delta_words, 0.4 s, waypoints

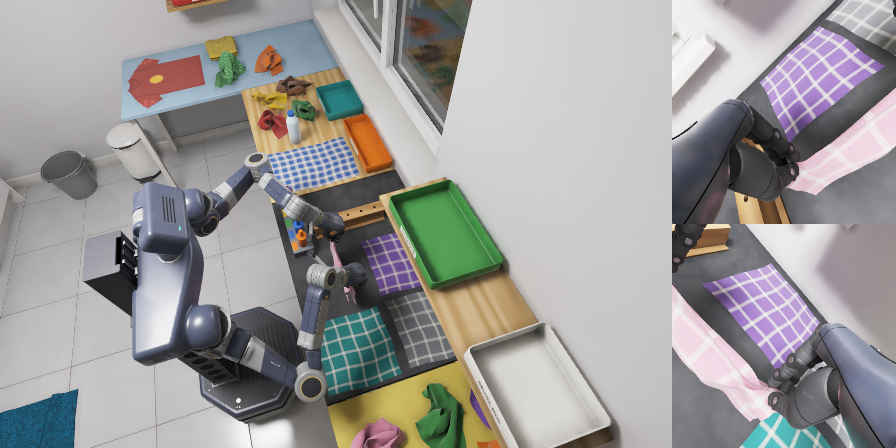R -13 1194 577, 0 100 1, 82 -1 57, 0, tips 14 30 124, 23 45 124, 6 45 125, -10 43 56, -22 42 51. L -71 1195 756, 0 100 1, -98 0 -19, 0, tips 16 -36 123, 23 -48 125, 6 -44 124, -10 -43 56, -22 -42 51. Base. Camera 1338, -5 82 57, 100 6 0

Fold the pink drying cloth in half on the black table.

R left 20 down 23 near 9 tipaway 0 close 1t504532487i494486493m497486490r500500500l500500500 L left 20 down 22 near 8 cw 2t503470486i494517492m498513492r500500500l500500500 B500500500
